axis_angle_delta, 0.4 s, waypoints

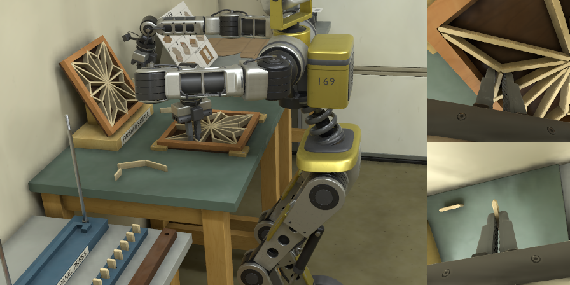R 658 -311 64, 30 0 -95, 0 -100 0, 5. L 329 60 21, 0 0 -100, -71 -70 0, 13. Base. Camera -248 1648 815, 28 -86 -43, -96 -28 -6

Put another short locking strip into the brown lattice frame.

right position: -3.8 3.7 0.0; rotation: -0.03 -0.20 0.98 6.7; gripper: 0.0
left position: 0.8 1.1 3.5; rotation: -0.02 0.01 1.00 5.0
base: 0.0 0.0 0.0
